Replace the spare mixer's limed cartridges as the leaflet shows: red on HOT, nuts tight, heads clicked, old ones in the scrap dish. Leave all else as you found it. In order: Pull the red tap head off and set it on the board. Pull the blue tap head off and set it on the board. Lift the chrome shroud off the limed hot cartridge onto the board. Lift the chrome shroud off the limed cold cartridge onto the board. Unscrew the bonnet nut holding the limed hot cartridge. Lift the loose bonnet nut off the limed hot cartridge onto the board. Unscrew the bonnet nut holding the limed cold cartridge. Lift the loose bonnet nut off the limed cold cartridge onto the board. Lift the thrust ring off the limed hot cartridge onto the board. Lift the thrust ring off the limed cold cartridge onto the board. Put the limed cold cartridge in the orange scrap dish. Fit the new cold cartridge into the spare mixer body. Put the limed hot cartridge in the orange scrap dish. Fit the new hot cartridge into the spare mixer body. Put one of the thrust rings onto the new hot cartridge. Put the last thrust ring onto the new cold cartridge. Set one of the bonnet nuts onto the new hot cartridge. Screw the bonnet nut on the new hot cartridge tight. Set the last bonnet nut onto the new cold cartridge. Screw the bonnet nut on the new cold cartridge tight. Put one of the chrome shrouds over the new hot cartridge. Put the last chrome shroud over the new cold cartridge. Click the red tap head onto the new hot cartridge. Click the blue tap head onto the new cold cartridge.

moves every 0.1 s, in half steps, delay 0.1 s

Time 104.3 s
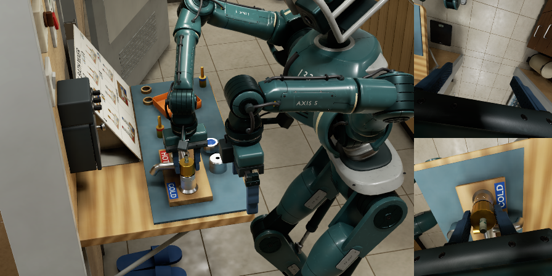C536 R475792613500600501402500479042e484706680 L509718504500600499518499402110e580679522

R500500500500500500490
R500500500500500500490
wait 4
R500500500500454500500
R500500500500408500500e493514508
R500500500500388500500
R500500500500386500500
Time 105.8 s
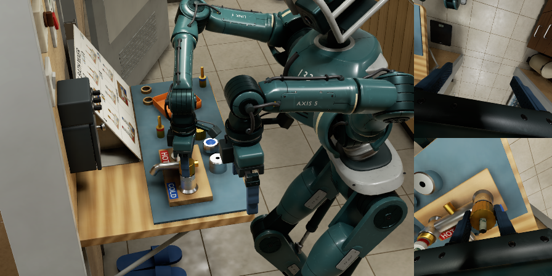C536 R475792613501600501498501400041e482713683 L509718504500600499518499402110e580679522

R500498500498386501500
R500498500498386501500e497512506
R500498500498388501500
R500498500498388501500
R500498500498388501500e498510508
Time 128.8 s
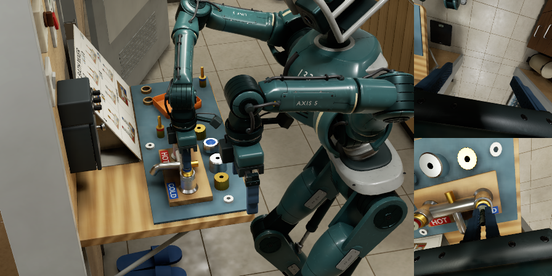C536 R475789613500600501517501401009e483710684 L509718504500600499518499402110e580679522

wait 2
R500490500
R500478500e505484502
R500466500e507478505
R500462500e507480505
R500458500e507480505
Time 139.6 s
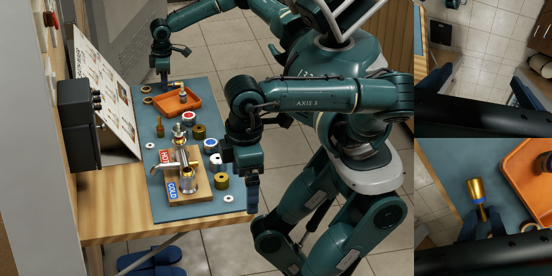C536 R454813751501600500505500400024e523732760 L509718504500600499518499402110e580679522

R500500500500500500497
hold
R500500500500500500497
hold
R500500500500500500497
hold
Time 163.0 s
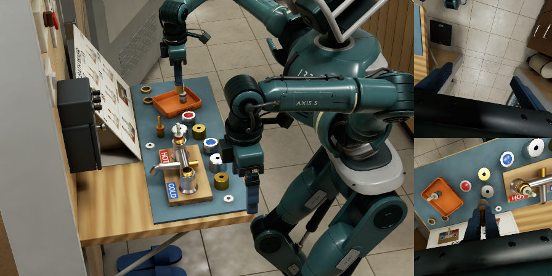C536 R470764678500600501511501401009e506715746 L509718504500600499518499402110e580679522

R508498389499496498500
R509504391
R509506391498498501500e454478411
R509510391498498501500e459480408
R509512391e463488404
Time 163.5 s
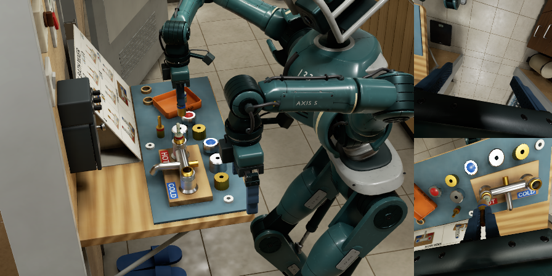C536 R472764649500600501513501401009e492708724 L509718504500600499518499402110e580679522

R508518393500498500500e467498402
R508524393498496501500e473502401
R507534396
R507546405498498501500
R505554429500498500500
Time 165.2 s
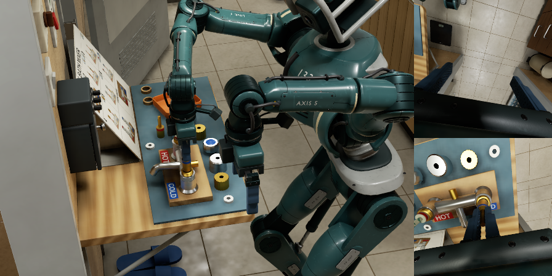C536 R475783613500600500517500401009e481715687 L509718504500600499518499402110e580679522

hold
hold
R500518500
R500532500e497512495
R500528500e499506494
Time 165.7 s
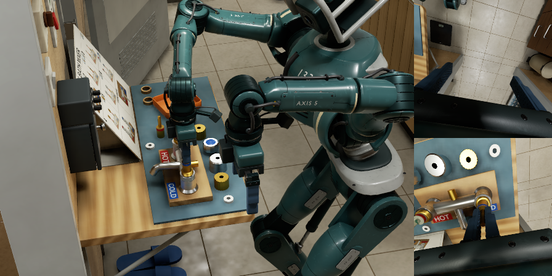C536 R475785613500600500517500401009e481716686 L509718504500600499518499402110e580679522

R500514500500500500515
hold
hold
hold
hold
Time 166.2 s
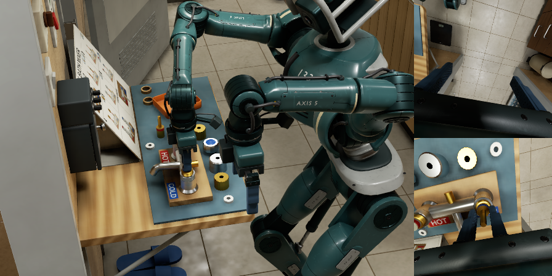C536 R475789613501600500517500401024e481717686 L509718504500600499518499402110e580679522

hold
R500482500
R500464500
R500448500
R499444507500500500504
R495446532
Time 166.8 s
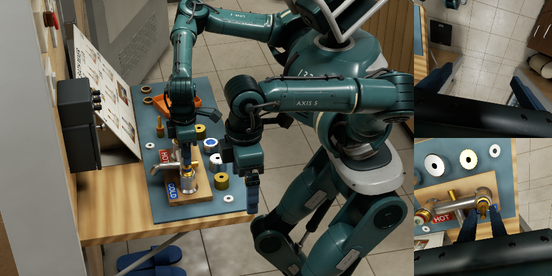C536 R475783613500600500517500401024e481714686 L509718504500600499518499402110e580679522

R490458565
R484474588e512484585
R484490600e516492592
R482502605e520502596
R484510600
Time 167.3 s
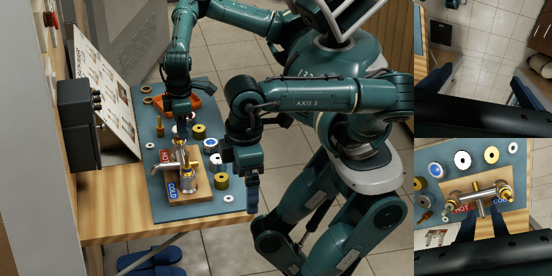C536 R472773630500600500517500401028e484710704 L509718504500600499518499402110e580679522

R484516584
R490520565
R494514535
R498506513
hold
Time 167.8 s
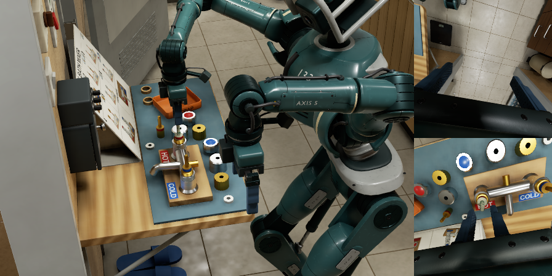C536 R469777650501600500517500401028e489713722 L509718504500600499518499402110e580679522

hold
R501520497
R501540497
R500552500
R500548500
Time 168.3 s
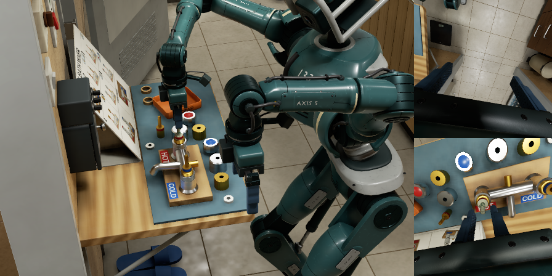C536 R469781650501600500517500401028e488715721 L509718504500600499518499402110e580679522

R500532500e496510497
R500516500e498500496
hold
R500502500
hold
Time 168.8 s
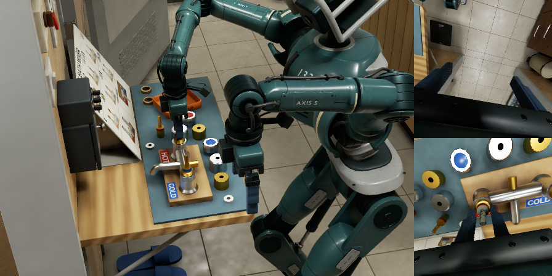C536 R469788650501600500517500401028e487718721 L509718504500600499518499402110e580679522

R500500500500500500472
hold
hold
hold
hold
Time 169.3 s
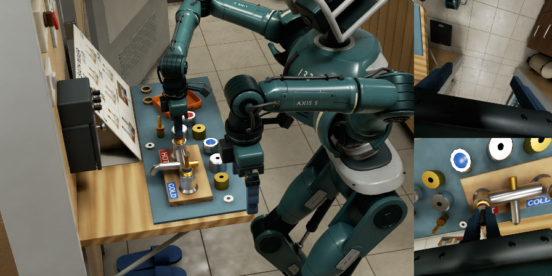C536 R469789650501600500517500401010e487718721 L509718504500600499518499402110e580679522

hold
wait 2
R500490500
R500478500
R500466500
R500460500
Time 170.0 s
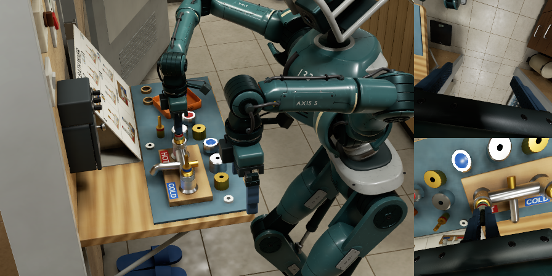C536 R469786650501600500517500401009e487717721 L509718504500600499518499402110e580679522

R500458500
R500462500
R500476500
hold
R500498500
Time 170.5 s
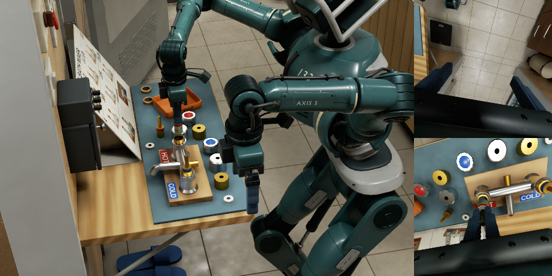C536 R469777650501600500517500401009e489714721 L509718504500600499518499402110e580679522

hold
R500498504
R496498530
R489498563e528502551
R486502592e541510571
R485510606e549518578
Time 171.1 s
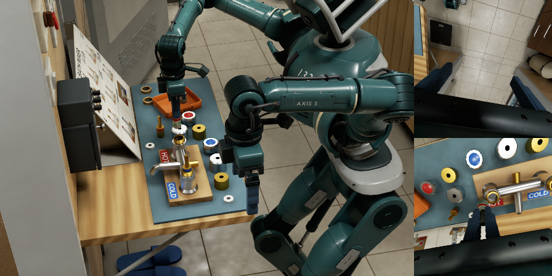C536 R467777658501600500517500401009e491714727 L509718504500600499518499402110e580679522

R483516612e552526574
R484520609503500501500e556524570
R482524610
R482526610
R482530610
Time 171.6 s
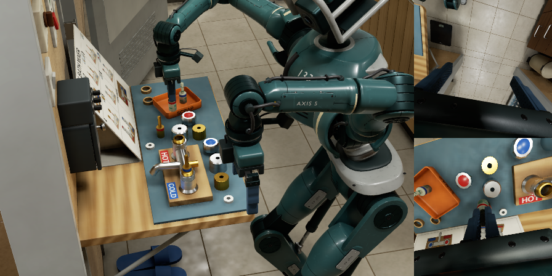C536 R463782687500600501517501401009e505720746 L509718504500600499518499402110e580679522

R485534606
R484540604
R486548599
R487556580e530512518
R491558555
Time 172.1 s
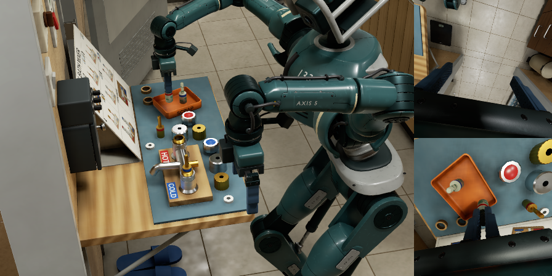C536 R459793714501600501517500401009e519728757 L509718504500600499518499402110e580679522

R494544526
R499530510
R500516500
R499510498
hold
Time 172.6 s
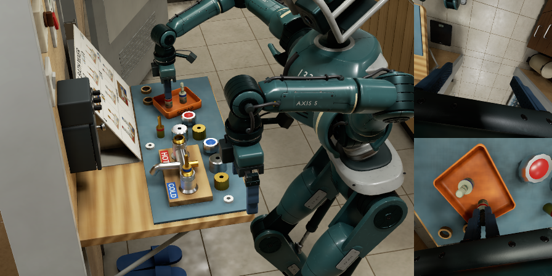C536 R458802720501600501517501401009e520730758 L509718504500600499518499402110e580679522

hold
hold
R500500500500500500515
hold
hold
hold
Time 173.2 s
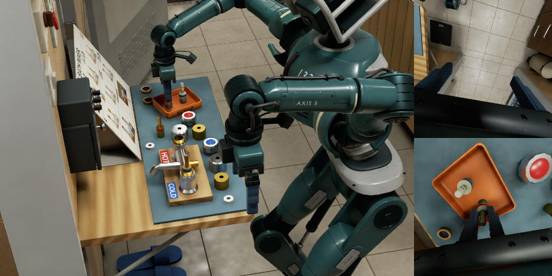C536 R458803720501600501517501401023e520730758 L509718504500600499518499402110e580679522

R500492500
R500476500
R500458500
R503446501
R500442484500500500504
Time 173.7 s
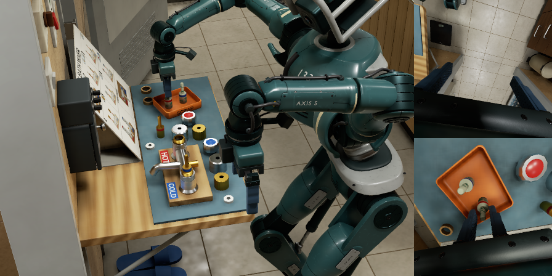C536 R458798720500600501517501401024e521729758 L509718504500600499518499402110e580679522

R493444454
R487456423
R484474399
R485494392e431476449
R484508391e433474443
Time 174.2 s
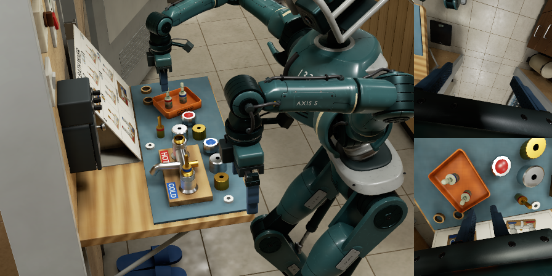C536 R456785705500600501517501401028e513725753 L509718504500600499518499402110e580679522

R484518399
R487524418
R493522445
R496510475
hold
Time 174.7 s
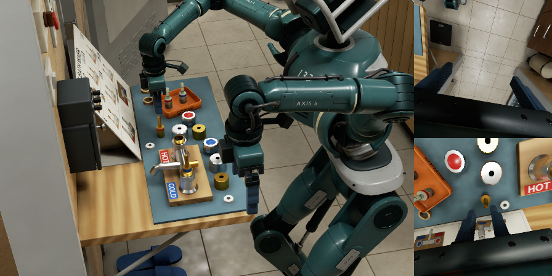C536 R453790682501600502517501401028e498722739 L509718504500600499518499402110e580679522

hold
hold
hold
R503524501
R505548502
R505562502
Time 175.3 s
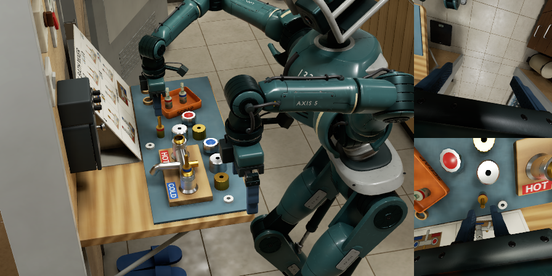C536 R453792681500600501517501401028e498723739 L509718504500600499518499402110e580679522

R501558502
R500538500
R500518500
hold
R500502500
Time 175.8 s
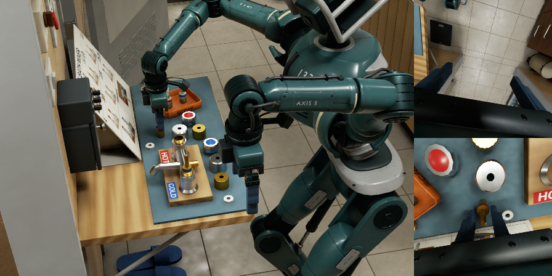C536 R453803682500600501517501401028e497727739 L509718504500600499518499402110e580679522

R500500500500500500472
hold
hold
hold
hold
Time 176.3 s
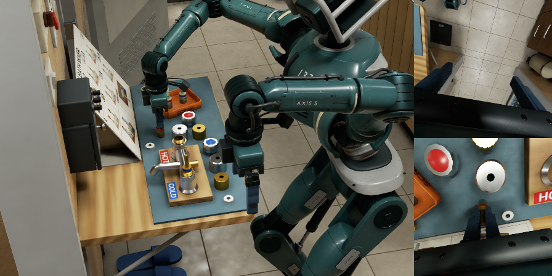C536 R453804682500600501517501401010e497728739 L509718504500600499518499402110e580679522

hold
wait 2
R500492500
R500478500
R503446494e507474505
R507418487e508460502
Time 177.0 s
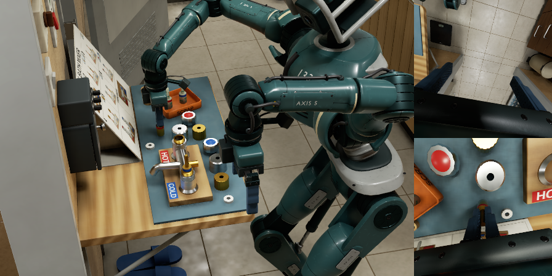C536 R453801682500600501517501401009e497727739 L509718504500600499518499402110e580679522

R514404472
R524412453
R533430432
R540450419
R543474413e471476452
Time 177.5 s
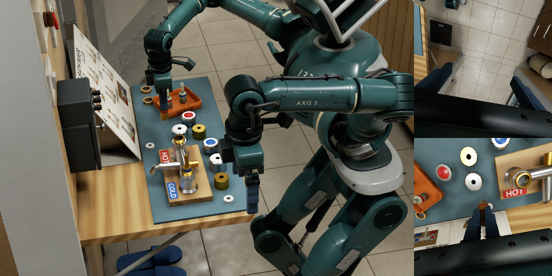C536 R459779670500600501517501401009e496718736 L509718504500600499518499402110e580679522

R544492410e469480444
R538512420497500499500e471492447
R528522439e477500458
R516516466
hold
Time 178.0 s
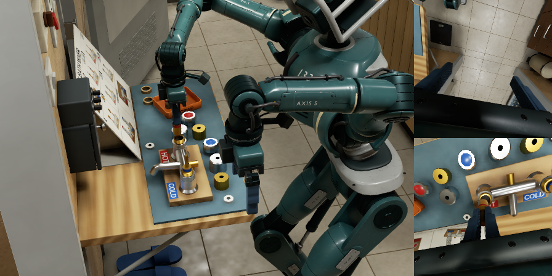C536 R469780650500600501517501401009e489714722 L509718504500600499518499402110e580679522

hold
hold
hold
R500508500
R500514500
R500518500
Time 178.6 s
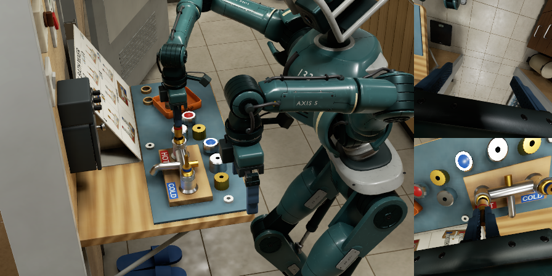C536 R469781650500600500517500401009e488714721 L509718504500600499518499402110e580679522

R500516500
R500510500
hold
hold
R500516500
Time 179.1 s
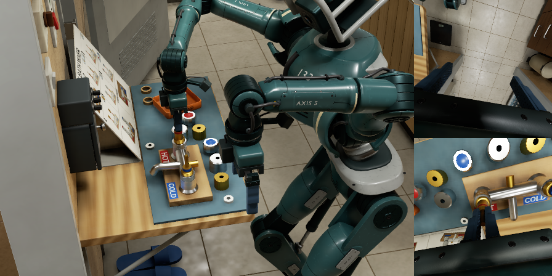C536 R469784650500600500517500401009e488716721 L509718504500600499518499402110e580679522

R500530500
R500528500
R500514500500500500515
R500506500
hold
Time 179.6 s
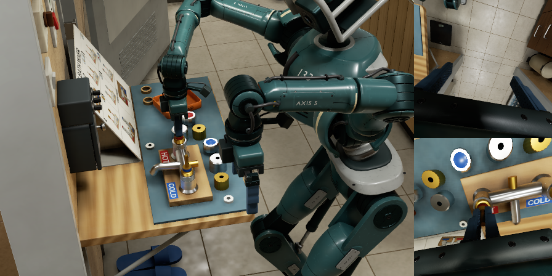C536 R469788650500600500517500401011e487718721 L509718504500600499518499402110e580679522

hold
hold
hold
R500482500
R500462500
R500448500
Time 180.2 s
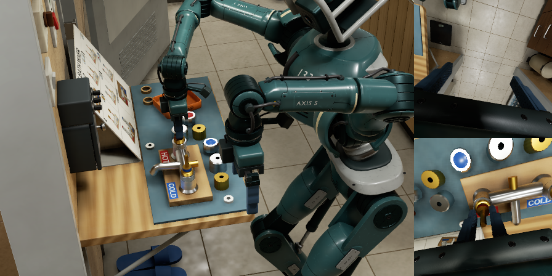C536 R469788650500600500517500401024e487718721 L509718504500600499518499402110e580679522

R496444502500500500519e510470501
R477452520
R454468537
R438506550
R432540551
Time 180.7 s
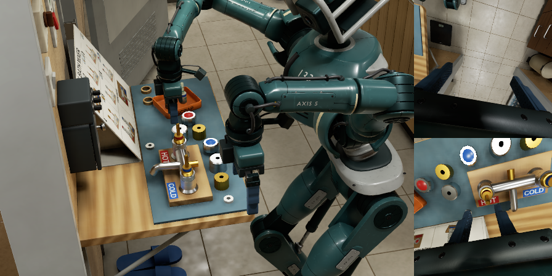C536 R464776653500600500517500401043e490713723 L509718504500600499518499402110e580679522

R436566549
R443578542
R456586536e495534503
R465590528
R477584517
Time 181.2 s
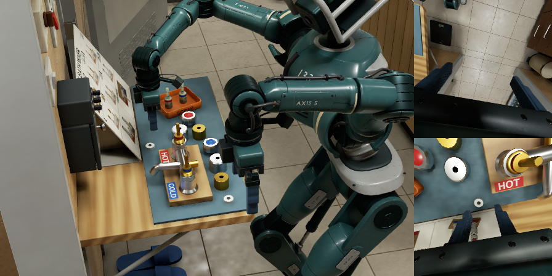C536 R449792665501600500517500401043e489722726 L509718504500600499518499402110e580679522

R489570508
R496538502
R500514500
R499500498
hold
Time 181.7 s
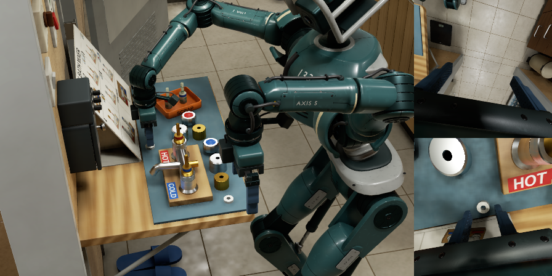C536 R446807668501600500517500401043e488729725 L509718504500600499518499402110e580679522

R500502500
R500520500
R500538500
R500534500
R500516500
R500506500
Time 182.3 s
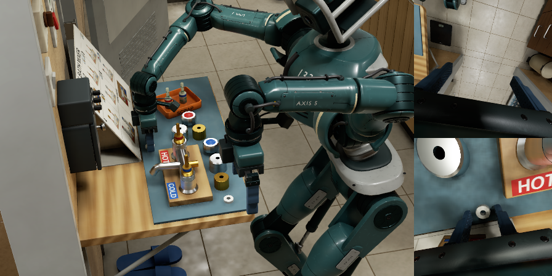C536 R446812668501600500517500402043e487732724 L509718504500600499518499402110e580679522

hold
hold
R500498500500500500460
R500498500500500500460
R500500500500500500460
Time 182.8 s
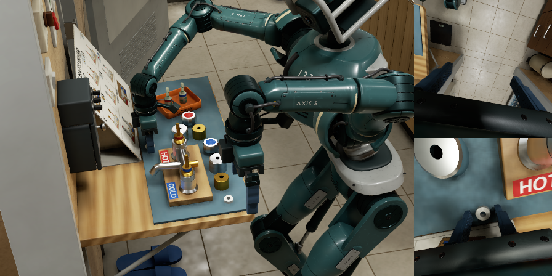C536 R446813668500600500517500402040e487732724 L509718504500600499518499402110e580679522

hold
hold
hold
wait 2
R500476500e500484500
R500450500e507468508
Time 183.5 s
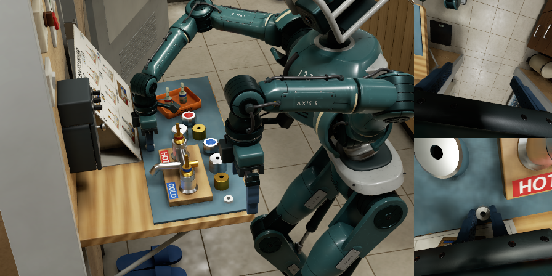C536 R446813668500600500517500402026e487732724 L509718504500600499518499402110e580679522

R502424499
R507408496
R515396490
R524396482
R538404473e508452498
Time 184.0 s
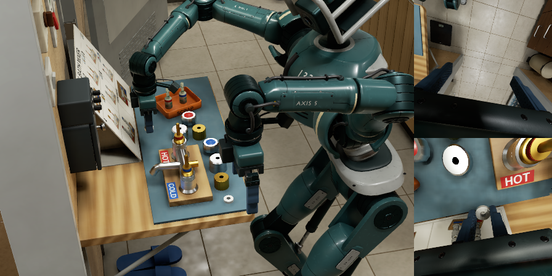C536 R447793667500600500517500401026e489723727 L509718504500600499518499402110e580679522

R551416461
R567444447
R577470440
R571498446
R553518460
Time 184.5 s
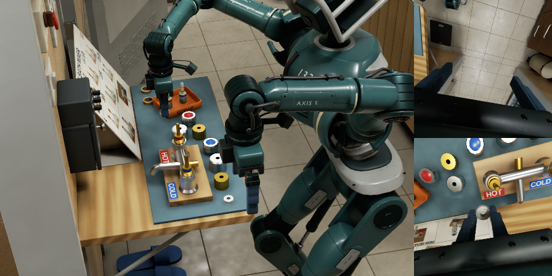C536 R462774655500600501517501401026e490713724 L509718504500600499518499402110e580679522

R529518477
R510508492
hold
R500500500
hold
R499508498
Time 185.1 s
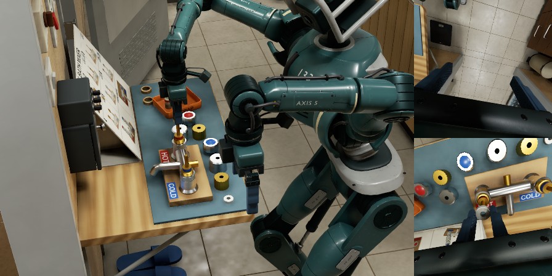C536 R469777650500600500517500401026e489713722 L509718504500600499518499402110e580679522

R497516499
R497518499e498500496
R498516501
hold
R500504500
